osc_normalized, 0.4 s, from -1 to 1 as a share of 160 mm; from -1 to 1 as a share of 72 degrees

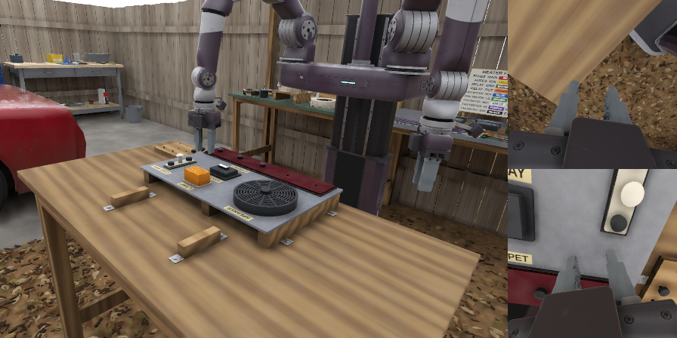R 396 -278 96, 0 1 -100, 37 -93 -1, 36. L 246 345 132, 0 0 -100, -85 -53 0, 35. Base. Camera 1048 529 413, -70 -63 -35, -68 73 5

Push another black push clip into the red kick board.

[-0.052, -0.576, -0.053, 0.004, 0.005, 0.047, 0.24, -0.001, -0.002, 0.001, 0.000, 0.000, 0.000, 0.27, 0.000, 0.000, 0.000]
